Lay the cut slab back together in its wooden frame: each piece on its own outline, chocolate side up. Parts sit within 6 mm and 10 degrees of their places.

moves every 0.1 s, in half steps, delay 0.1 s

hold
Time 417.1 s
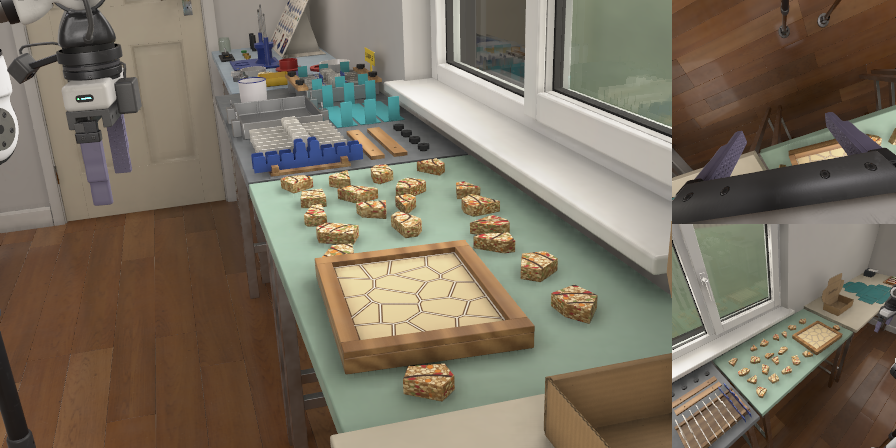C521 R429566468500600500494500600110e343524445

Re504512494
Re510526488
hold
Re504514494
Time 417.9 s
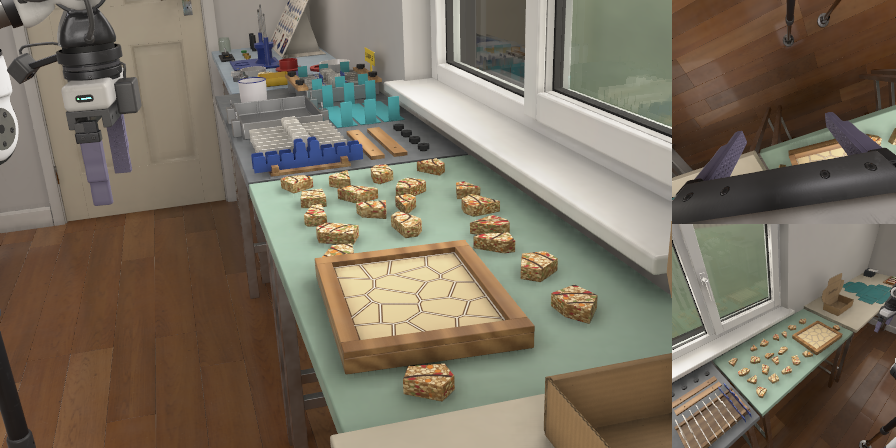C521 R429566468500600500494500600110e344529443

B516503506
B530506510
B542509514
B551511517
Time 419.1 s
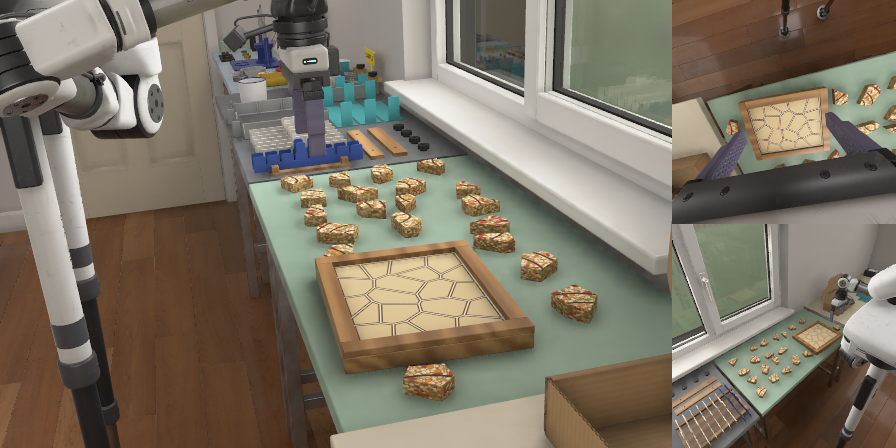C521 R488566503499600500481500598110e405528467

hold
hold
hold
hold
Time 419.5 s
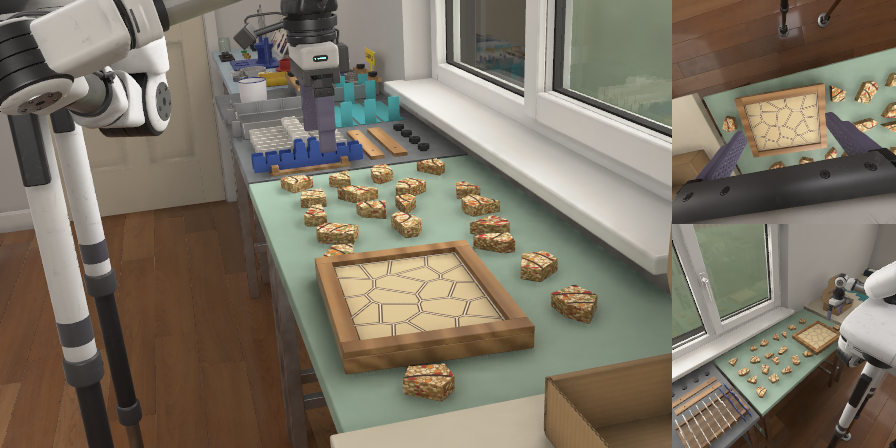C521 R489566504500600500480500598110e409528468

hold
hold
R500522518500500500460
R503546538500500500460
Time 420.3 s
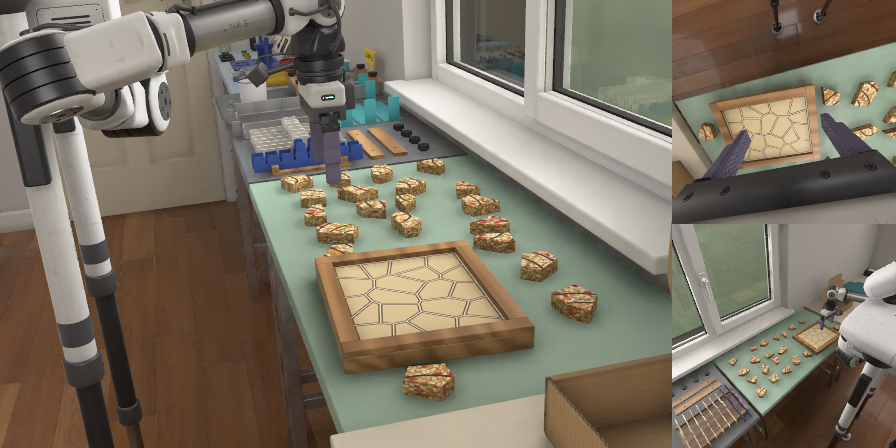C521 R491586521499600500481500598083e418532467

R508602592500502500470e584522502
R506598592e592524508
R506584586502502498500e590526514
R505572576e582528516
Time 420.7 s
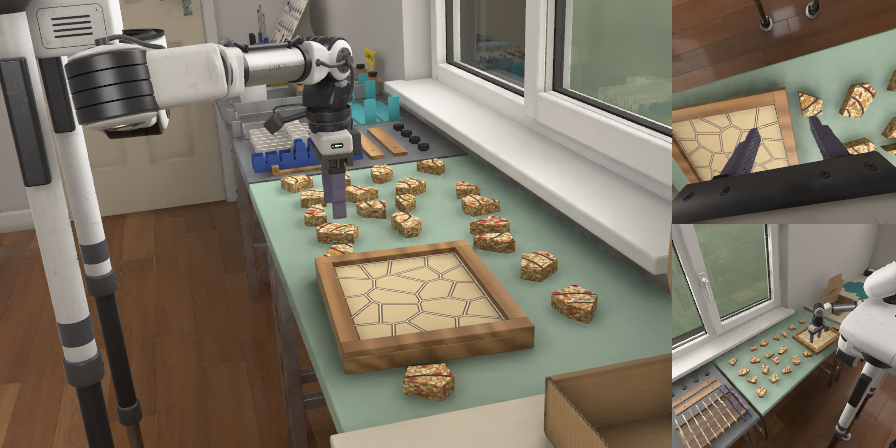C521 R492607541499600499483500598054e438537469

R505562558e568528517
R503554542e552524515
R502530522
hold
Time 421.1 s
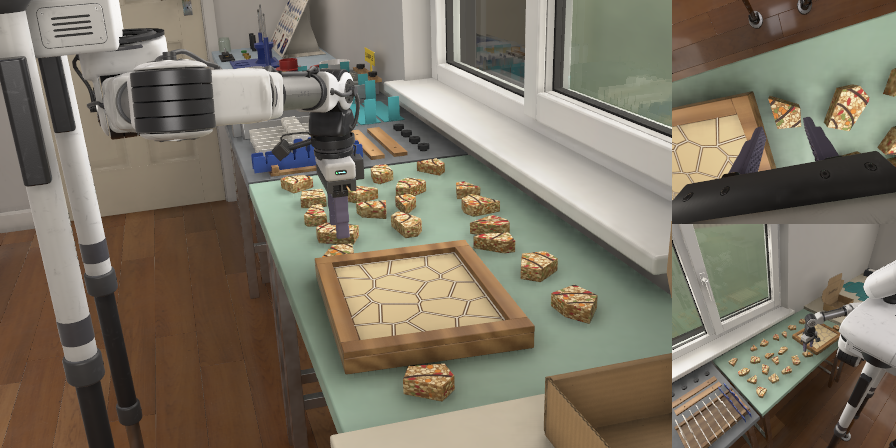C521 R492619550500600500483500598053e450542472

R500500500
hold
R500502500
R496514500500498500500
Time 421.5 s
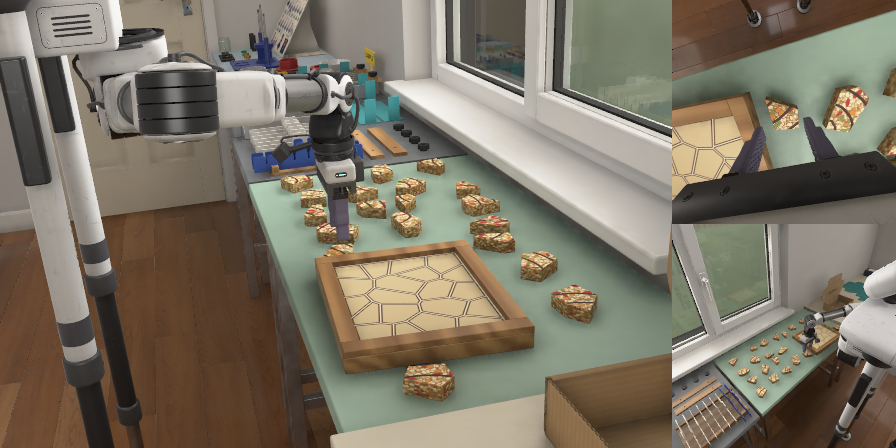C521 R492619550500600500483500598053e450542472

R492530502
R492540502500498500500
R498542500
R500532500
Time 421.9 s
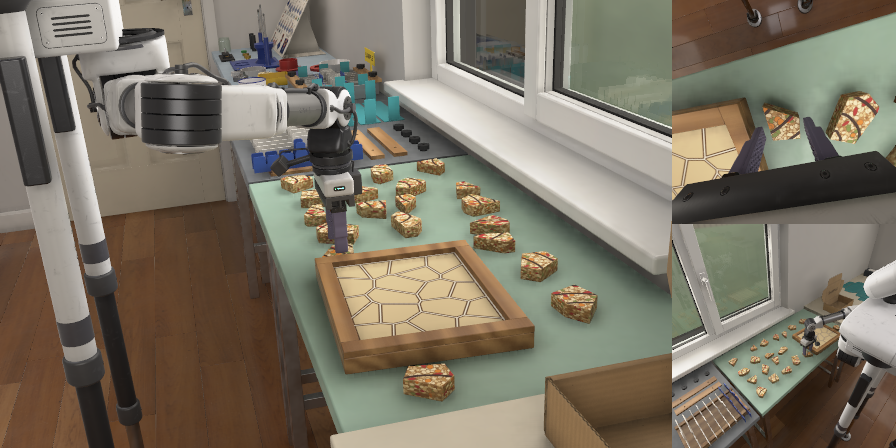C521 R491627550500600500481500598053e451547472

R500518500500500500497
R500508500
hold
hold
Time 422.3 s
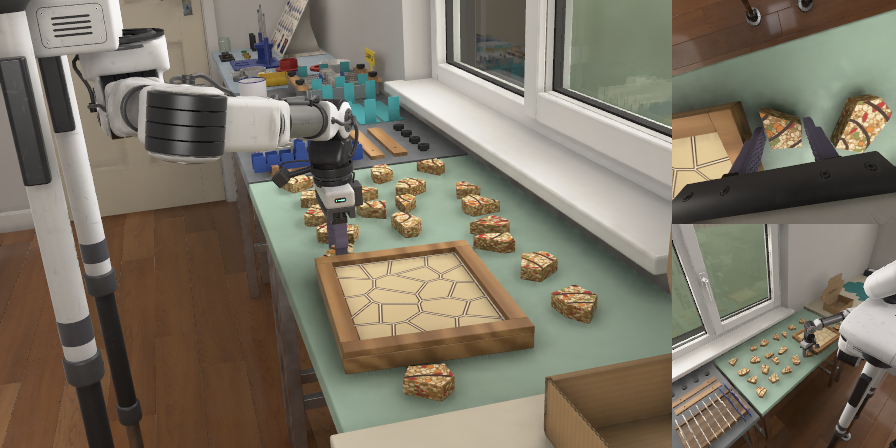C521 R491629550500600500481500598053e452548472

hold
R500500500500500500497
hold
R500500500500500500497
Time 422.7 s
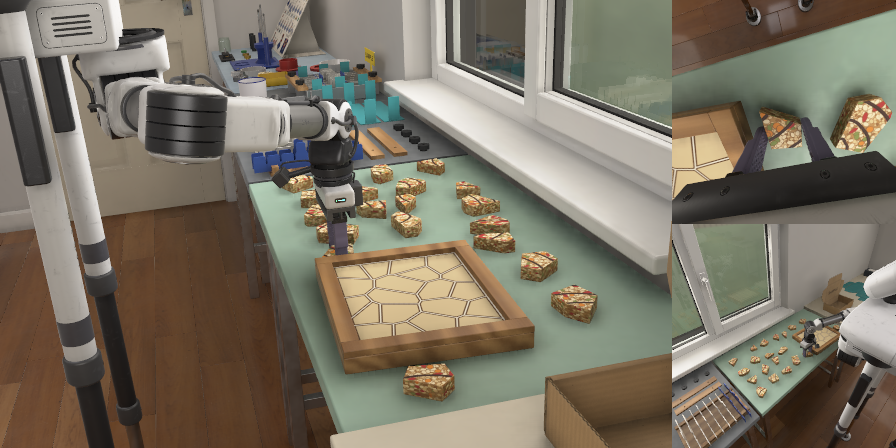C521 R491629551500600500481500598047e452548472

hold
R500500500500500500497
hold
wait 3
R500472500
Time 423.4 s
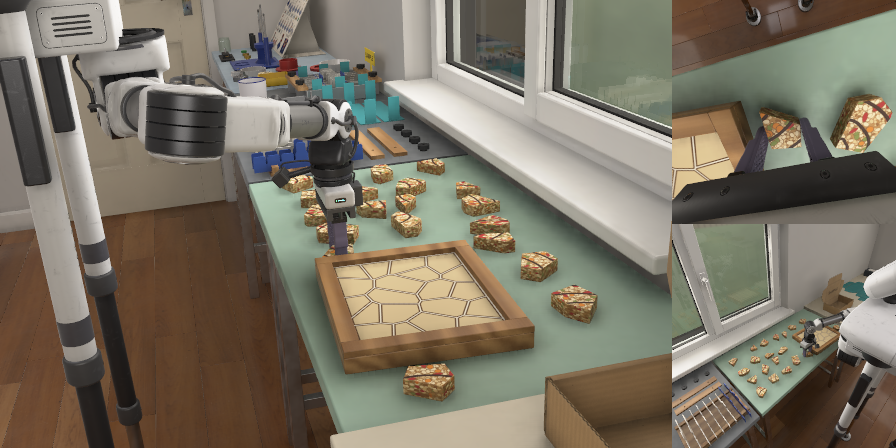C521 R491629550500600500481500598044e452548472

R500446498500496500500e488464500
R500436492500484500497
R502442484500470500500
R504458474500452500500
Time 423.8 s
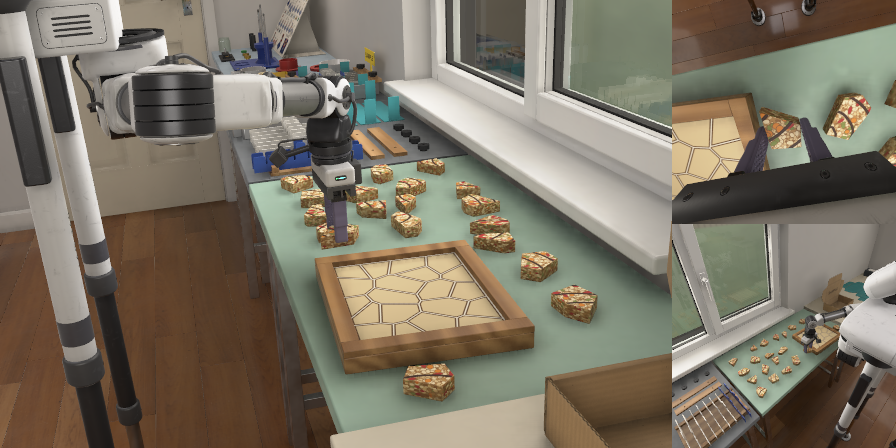C521 R491618549500600500473500596044e449543472

R505478466500436500500
R507492462500426502500e468504489
R509498460498422500500e470508489
R507498458500420500500e466508489
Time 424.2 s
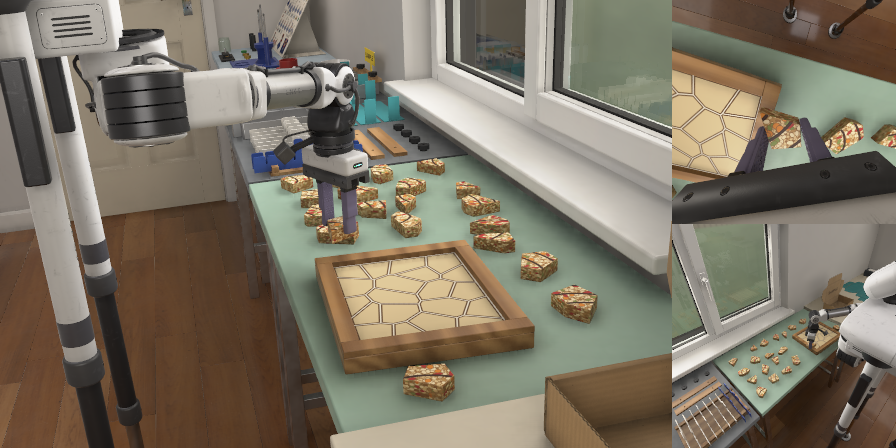C521 R493614542499600500431499572044e442542469

R507500458500420500500e466510489
R507500458500422500500e468510491
R507500460498422500500
R507500462498428500500
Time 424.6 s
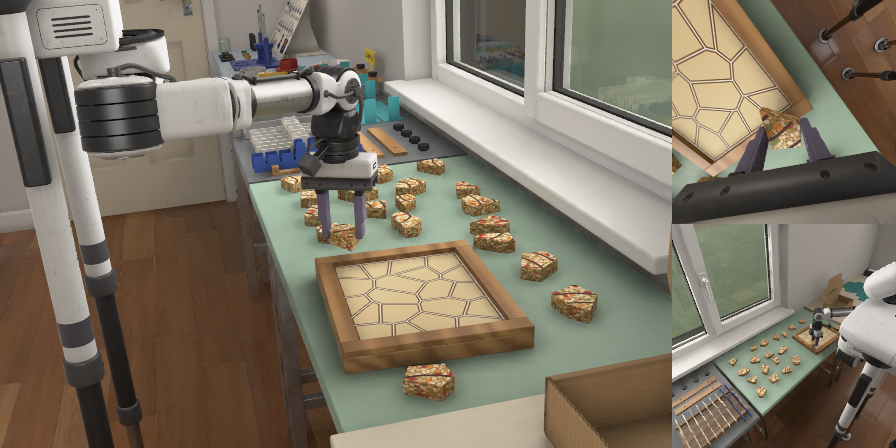C521 R494614532499600500401499514044e433545466

R505502466500436500500
R504506474500450500500e484508496
R504510482500464500500e494504500
R502508490500480500500
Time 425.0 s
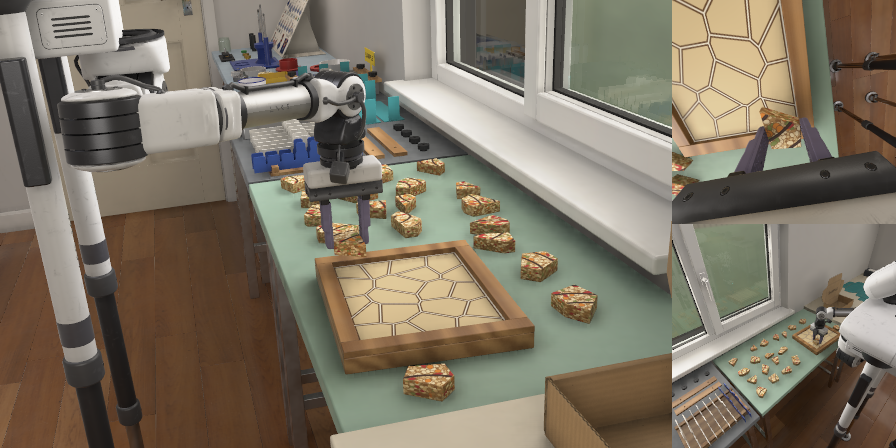C521 R495614526499600500402499478044e429547465

hold
R500500500
hold
R500502500
R500506502
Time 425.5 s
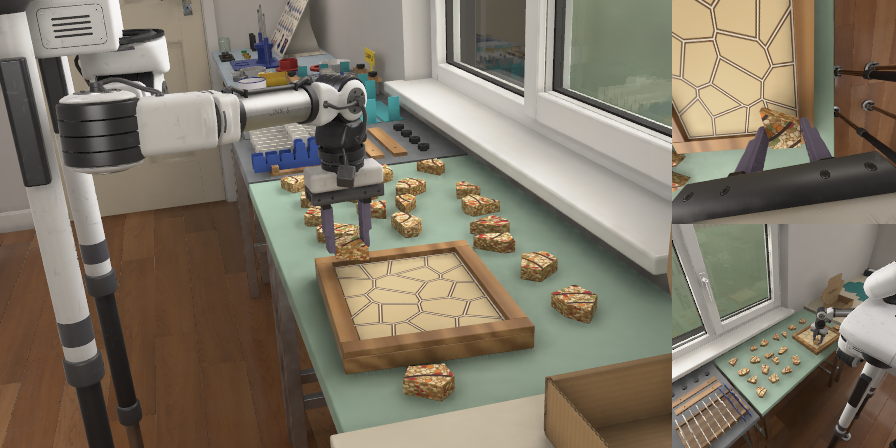C521 R496616525499600500404499472044e429547465

R500512502
R500520502
R500526500
R502526500
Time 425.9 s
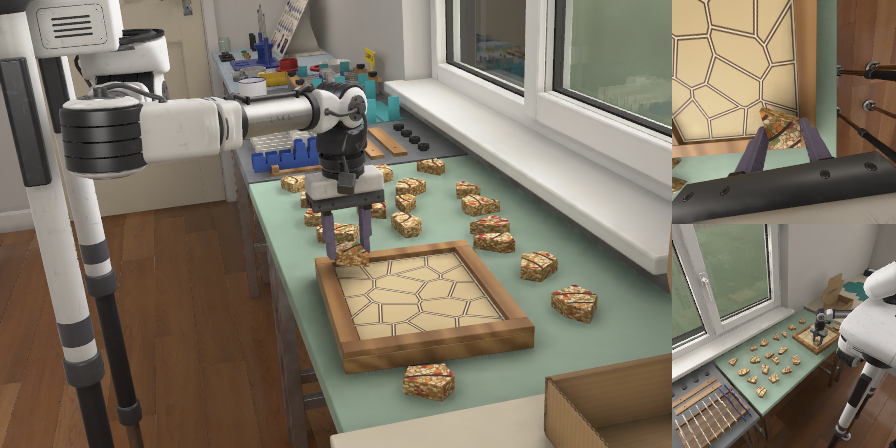C521 R495619526499600500404499472044e429549465

R500522500
R500514500
R500508500500500498506
hold
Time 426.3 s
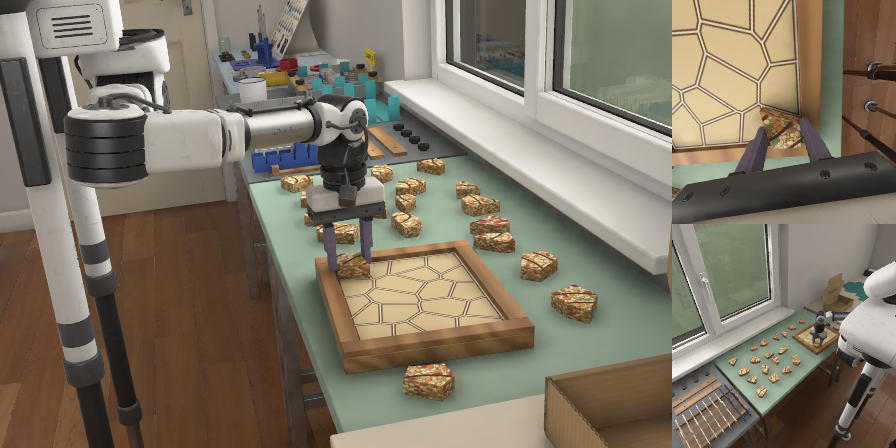C521 R496623526499600500404499472044e430552465

hold
R500500500
hold
hold
R500480500
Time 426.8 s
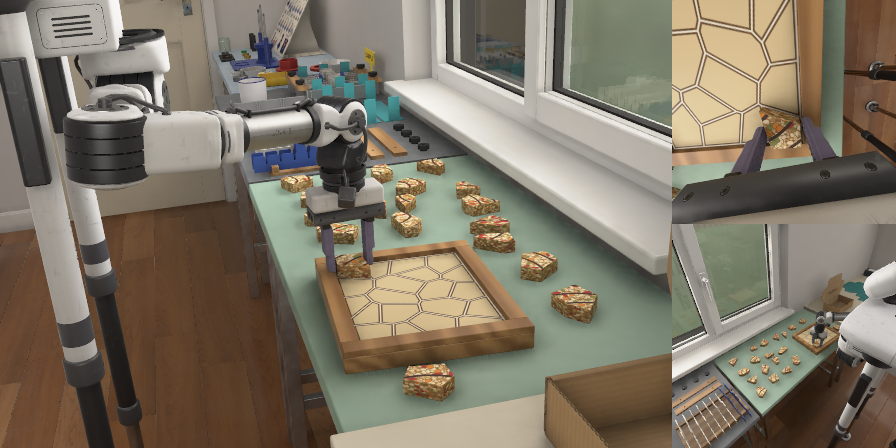C521 R496623526500600500404500472050e430552465

R500464504
R498464524500502500500e516476506
R499474548500502500503e536480509
R499484576500504502500e566490517
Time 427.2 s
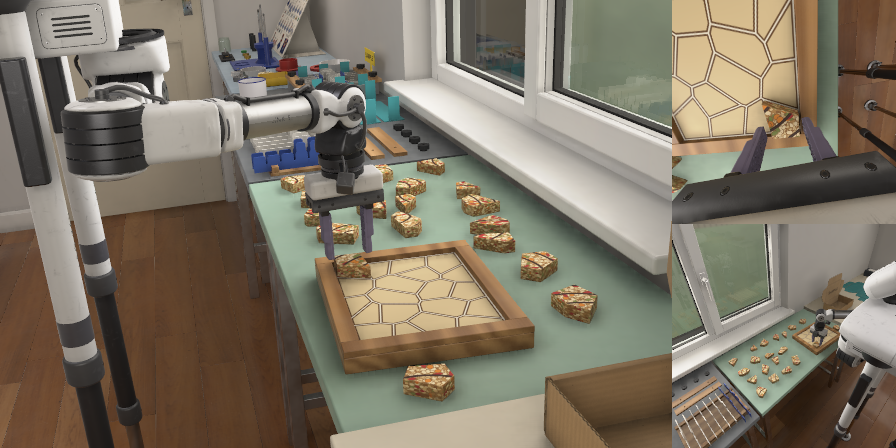C521 R495617528500600500404500473050e431549465

R498492600500504502500e591494526
R496496614500504500500e605494538
R496500620502506500500e611496550
R496500622502506500500e613496560
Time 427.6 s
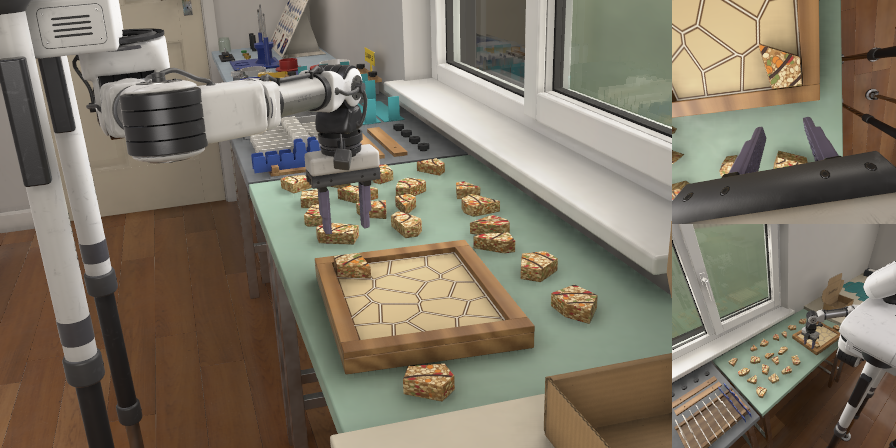C521 R495615548499600500403499476053e449547471

R496500620500504500500
R496500620500504500500
R496500622502506500500
R496500622502506500500e594498602
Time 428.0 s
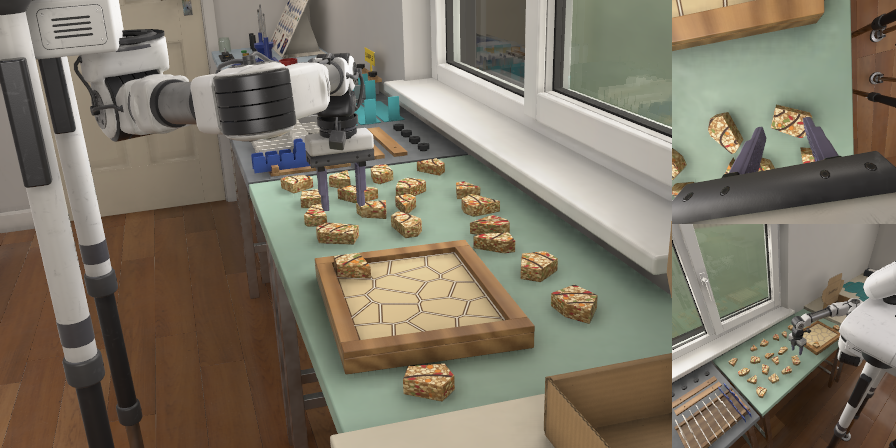C521 R494615578499600499402499480053e480547492

R496500622502504500500e584496610
R496500620500504500500e574500615
R496500620500504500500e564506617
R496500620502504500500e550502619
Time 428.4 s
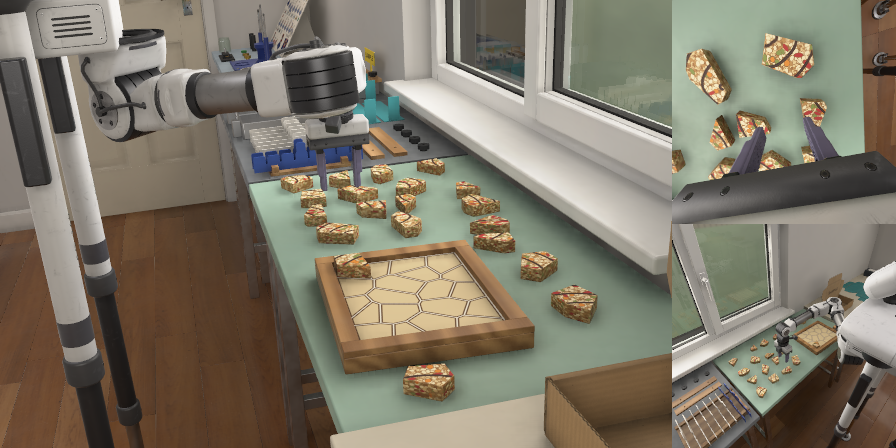C521 R493615604499600499401499484053e496546518

R496500620502506500500
R496498620500506500500
R496500620500504500500e522506620
R494508610502504500500e512508610
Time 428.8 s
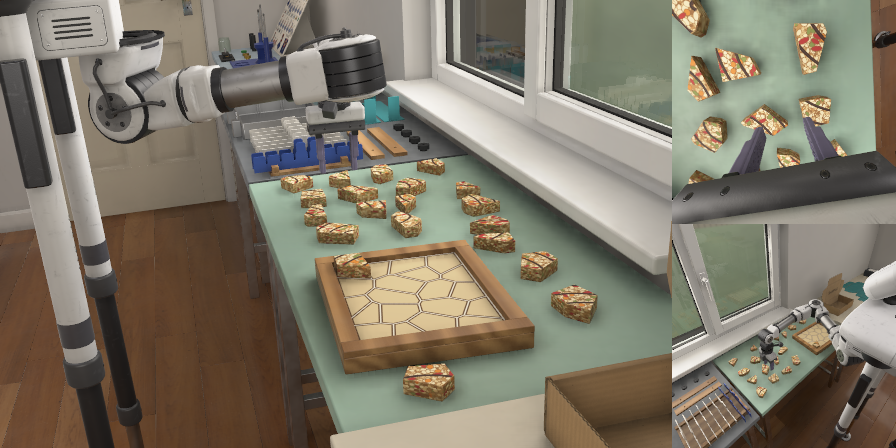C521 R493615627499600499401499487053e503547538

R496518598502504500500e506516592
R497528576e501522572
R499534552502502498500e499520550
R500522526e498510524
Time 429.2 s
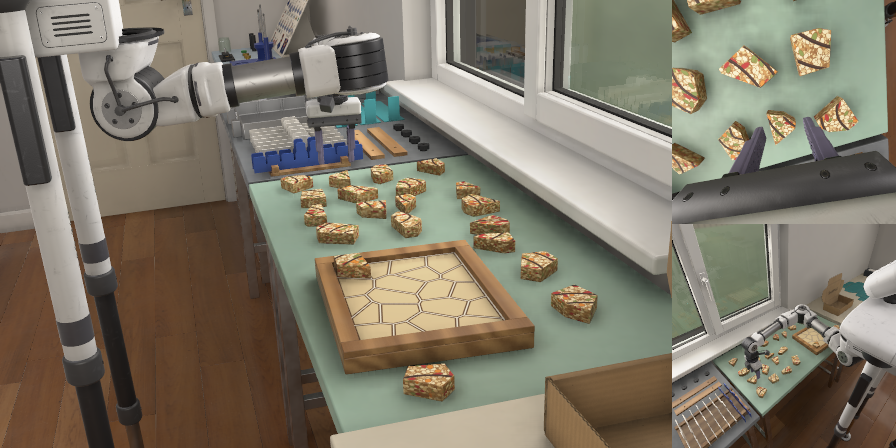C521 R491619649499600499401499490053e504550560

R502506508
R502500500500500500500
hold
R500502500
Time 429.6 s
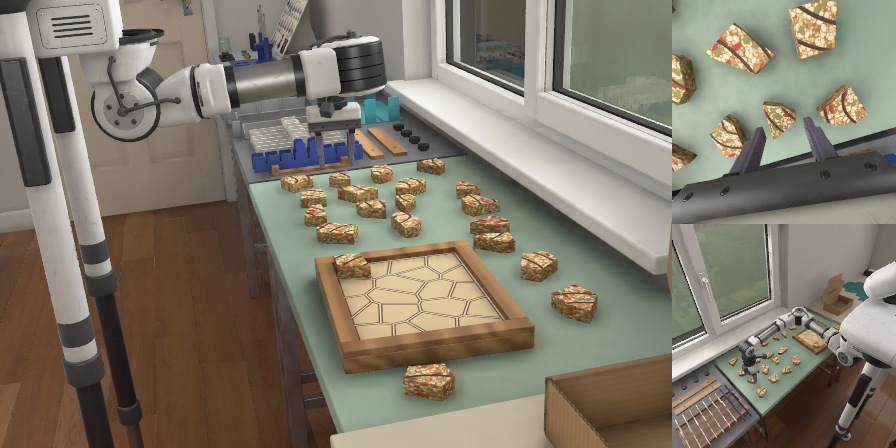C521 R492621652500600499400500491053e504552563

R502512496
R504522494
R504530496
R502532500
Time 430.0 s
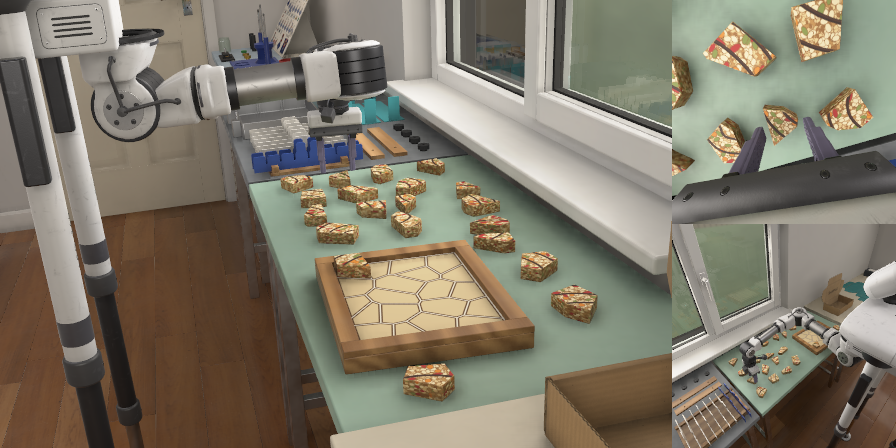C521 R492626651500600500400500491053e504554563

R500524500
R500514500500500500497
hold
R500502500
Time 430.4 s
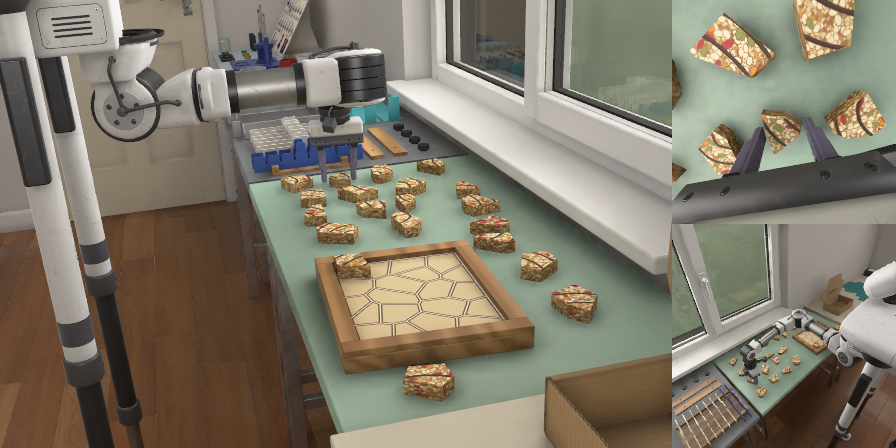C521 R492629651500600500400500491053e504556563

hold
R500500500500500500497
hold
R500500500500500500497
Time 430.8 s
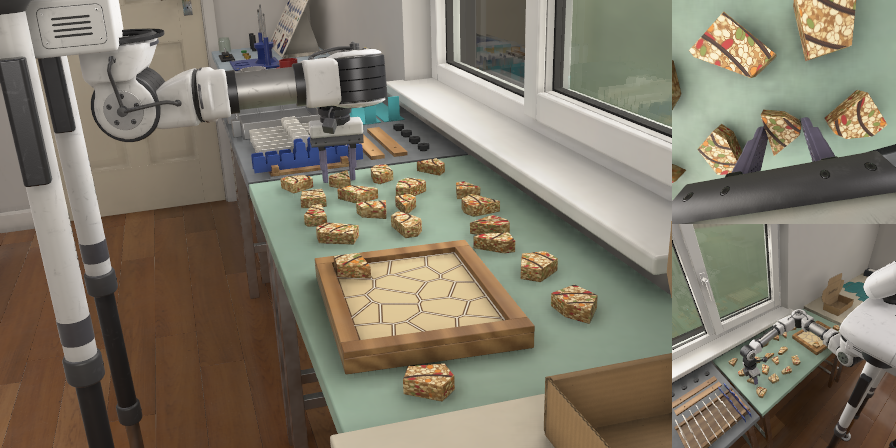C521 R492629651500600500400500491048e504556563

hold
R500500500500500500497
hold
hold
R500500500500500500497
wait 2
R500472500e500482496
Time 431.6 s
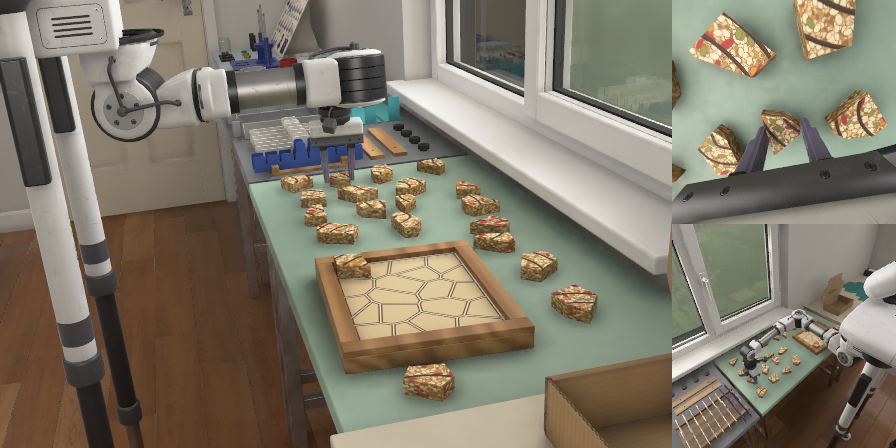C521 R492629651500600500400500491043e504556563

R502446496e500468490
R508436478e500460474
R515440454
R525456426
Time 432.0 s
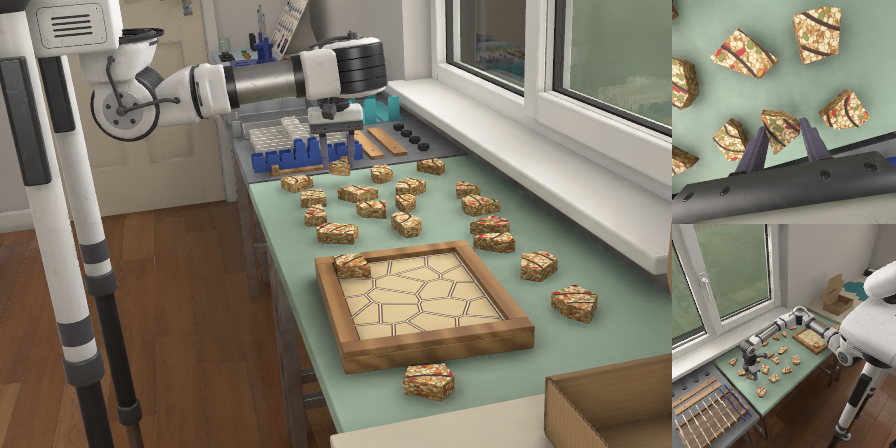C521 R493620649500600500400500491043e504551560

R530476403500498500500e494482402
R534492391
R538498387
R538500385500498500500e472496385
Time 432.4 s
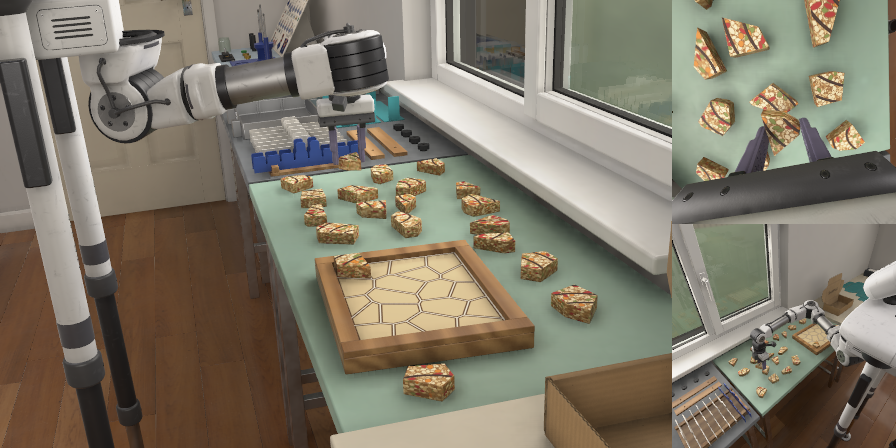C521 R500614627500600500401500490043e502547533

R538500383e464494391
R538500383e458500397
R538502383e452502403
R538500383498498500500e446498407
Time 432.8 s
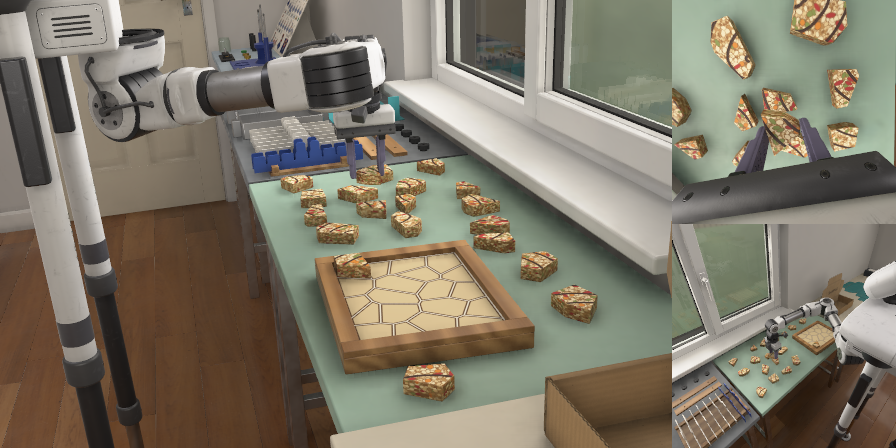C521 R508614605500600500401500489043e495547515

R536500383e442498415
R536500385e438502419
R538500385500498500500e437500427
R538500383e437502435
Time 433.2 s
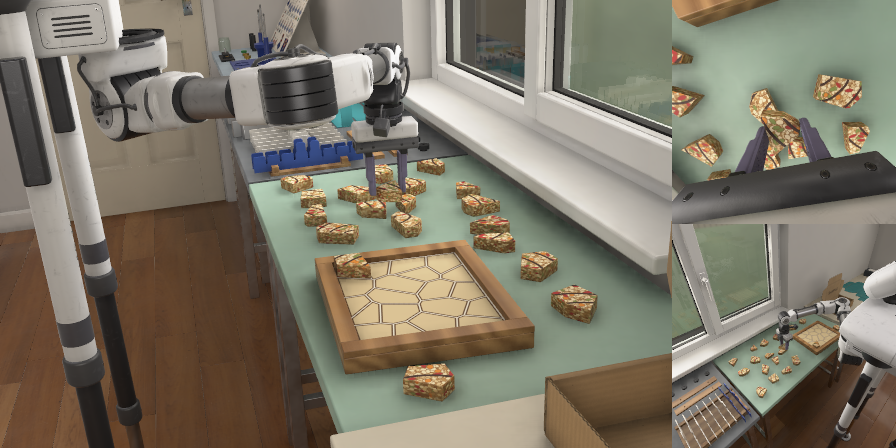C521 R517614576500600500401500488043e479547491

R538500383e439504443
R536500385e443502453
R538500385498498500500e447502459
R538498383e451504465
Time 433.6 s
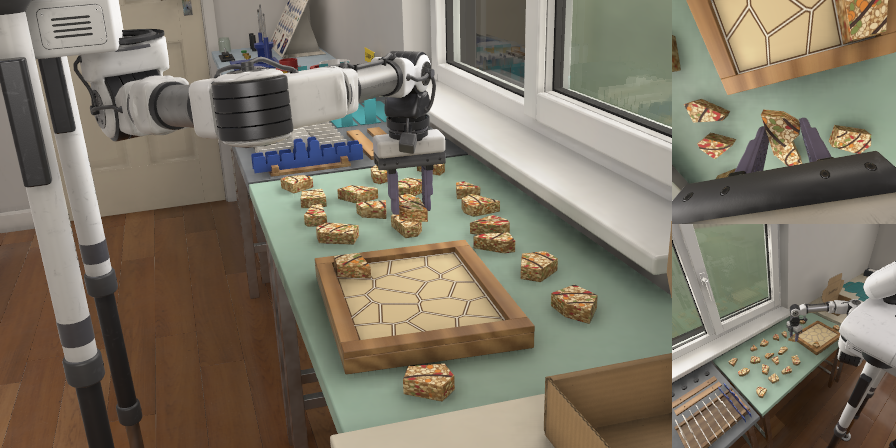C521 R525614551499600500401499487043e466548480

R536500385500498500500e455502471
R532500393
R530500405
R525506428
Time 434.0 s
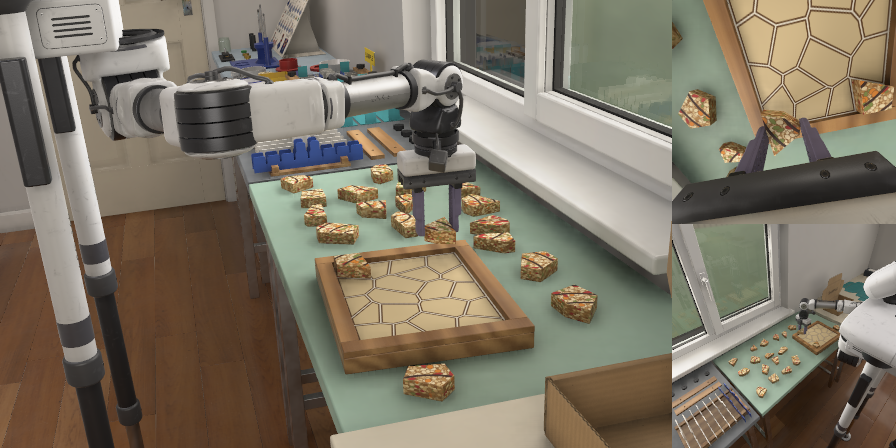C521 R532614529499600501401499485043e459549476

R517512450
R508510474e496498498
Re500496500
hold
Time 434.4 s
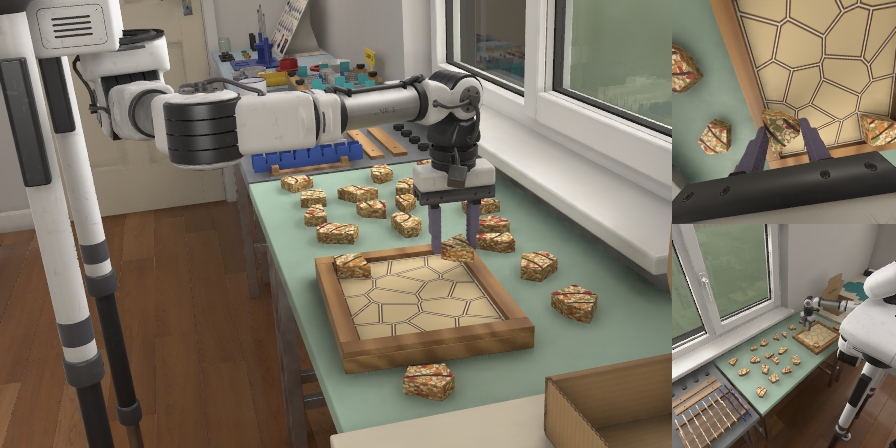C521 R535616517499600500401499485043e456551474

hold
R502506500498500500500
R502512500
R500520500498500500500
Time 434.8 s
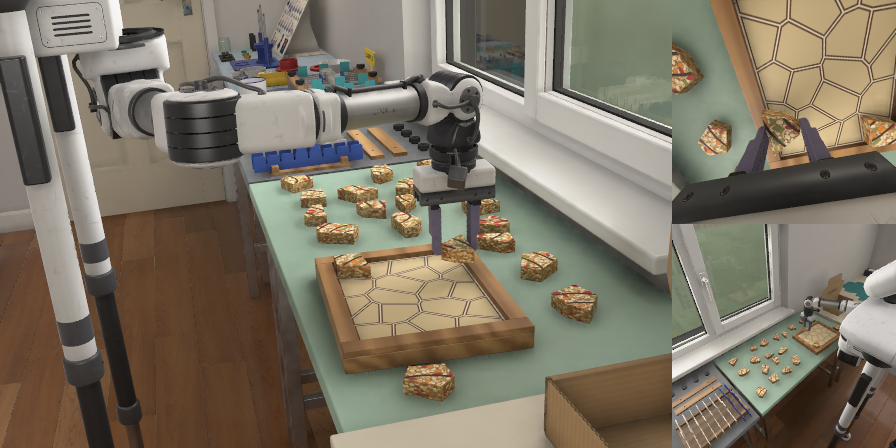C521 R536617517499600499401499485043e457551474

R498526500
R500526500
R500524500
R500516500
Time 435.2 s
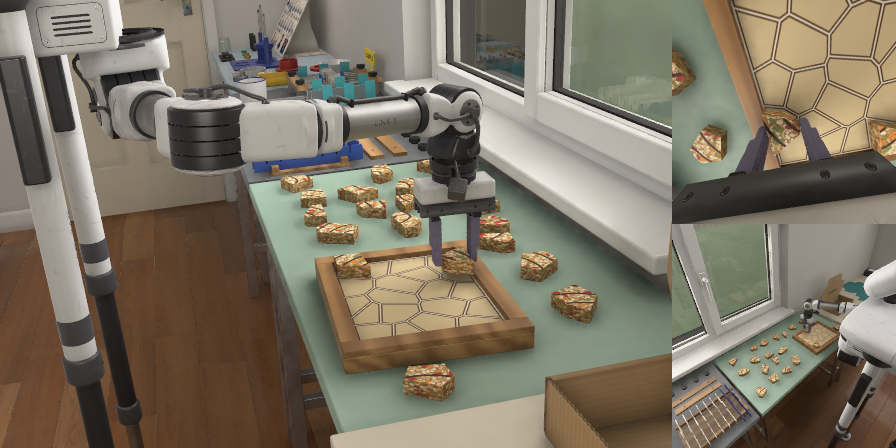C521 R536621517499600499401499485043e457553474

R500508500500500500506
hold
hold
hold
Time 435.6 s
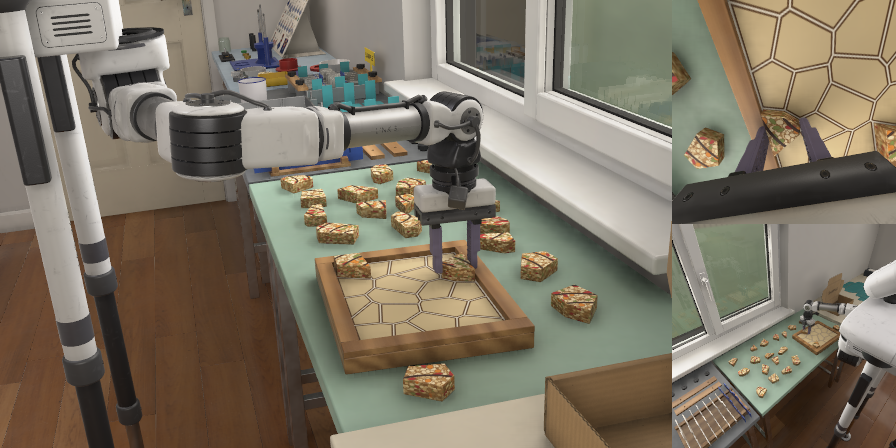C521 R536623517499600499401499485043e457555474

hold
hold
hold
hold
R500480500502500500500e498484500
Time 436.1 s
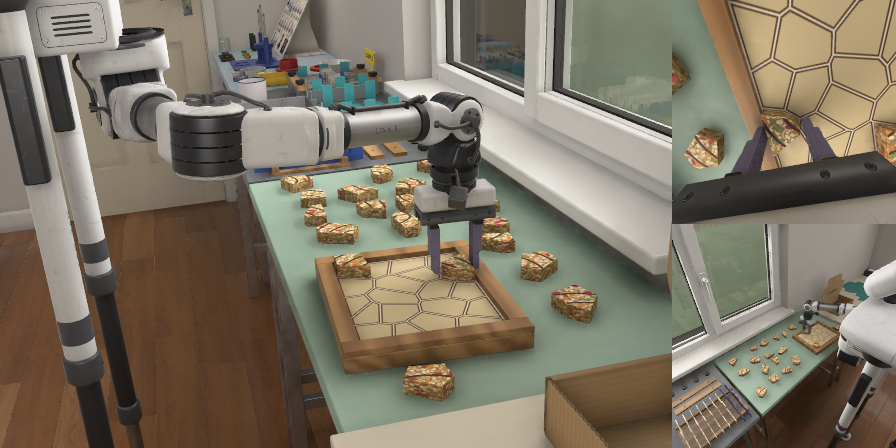C521 R536624517499600499401499485049e457555474

R500462504502502498500
R500462524500506498500
R503474550500512502517
R508484580500522502500e547486529
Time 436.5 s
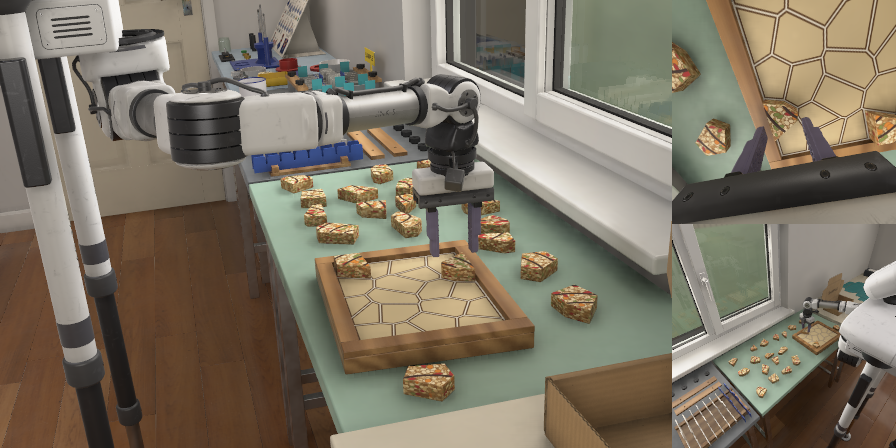C521 R536617521500600499401500489049e457551475

R508490604500528500500e559488539
R508496620500532500500e563494545
R508500624500534500500e567496553
R508502626500534500500e569498561
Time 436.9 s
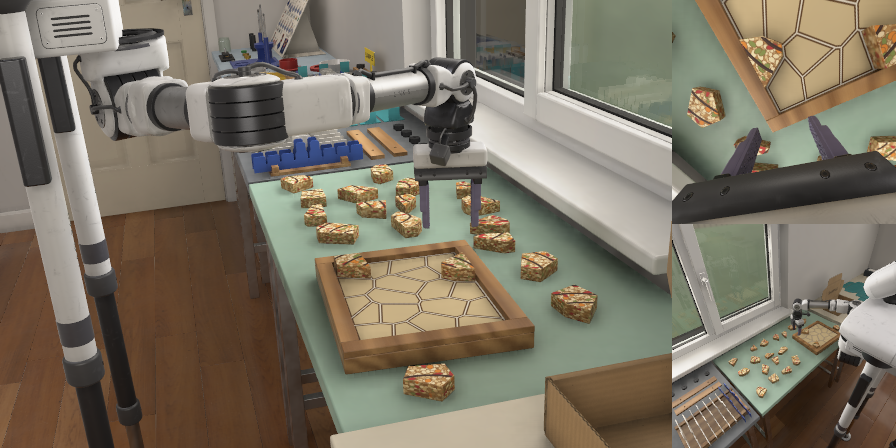C521 R537615544499600499401499510066e469549482

R508500626502534500500e569498569
R510500626502534500500
R510500626500534500500
R508500626500534500500e560500585
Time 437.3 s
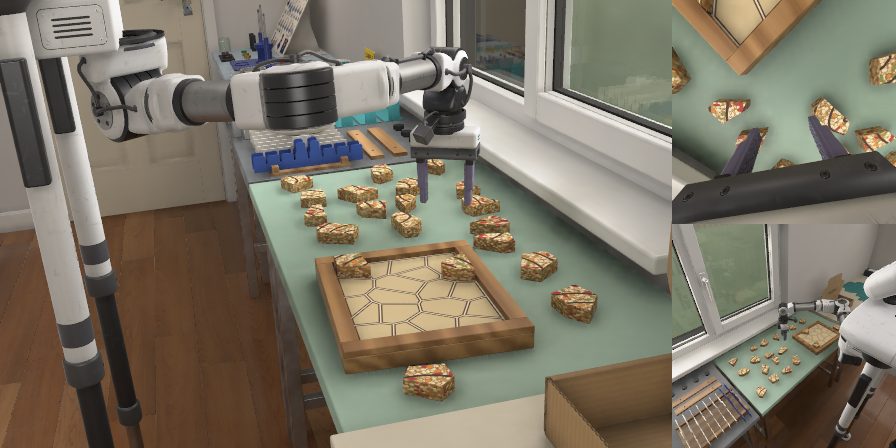C521 R540615571499600499406499535066e484549497

R508500626502534498500e554498589
R508500626502534498500e550500597
R508500626500534500500e544506601
R508500626500534500500e538504607
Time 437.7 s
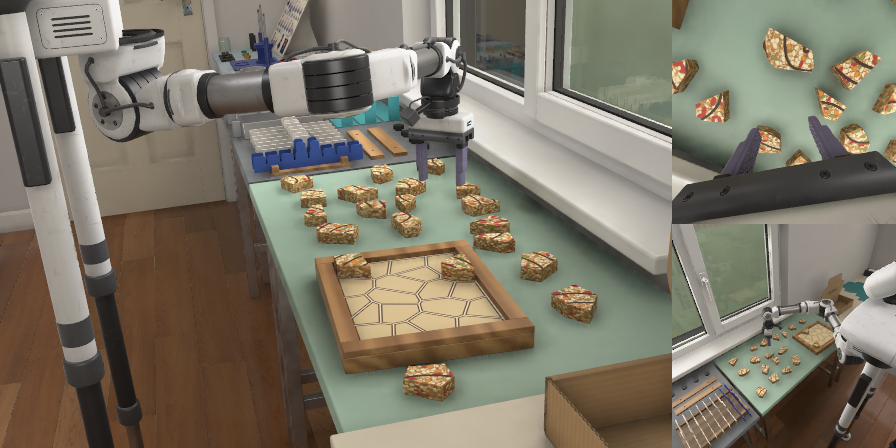C521 R541615599500600500419500558066e496549517

R508500626500534500500e530502611
R508500626500534500500e522506616
R508500626500534498500e514508620
R508502624500534498500e504506620
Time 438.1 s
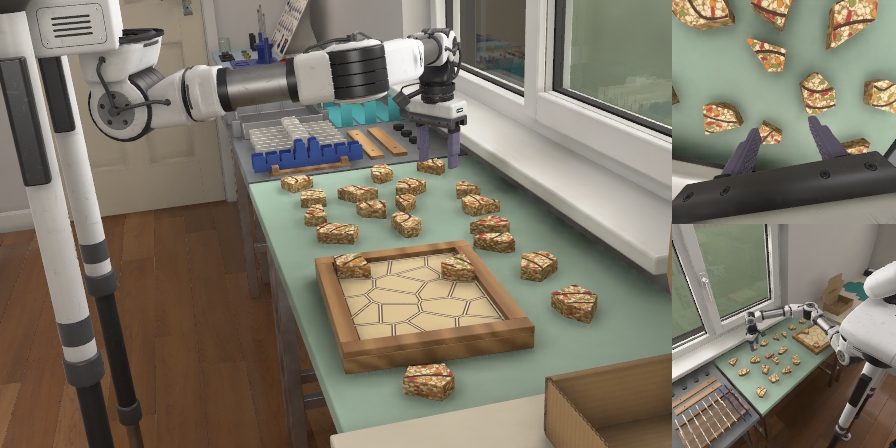C521 R543615627499600499437500577066e504550543

R508502622502534498500e496506622
R508510614502532500500e488516622
R508518602500528500500e478520614
R508528580500520498500e478522596
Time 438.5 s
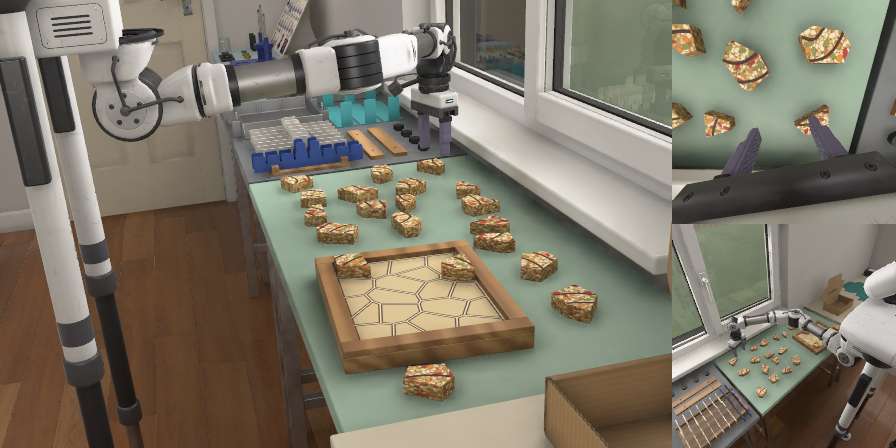C521 R545617655500600499460501592066e502553577

R505532556500514498500e479524570
R504522526502508498500e491514532
R502508508
hold
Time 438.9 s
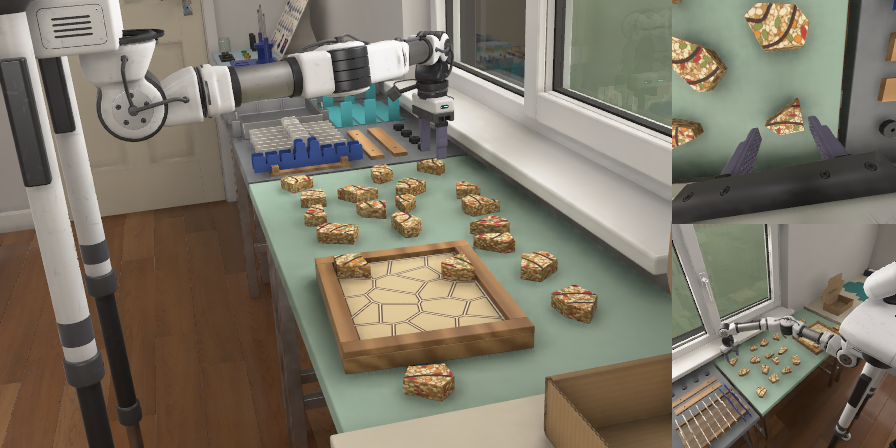C521 R546622663501600499466501594066e499556586

R500498498500500500500
R500502498
R502512498
R502522500
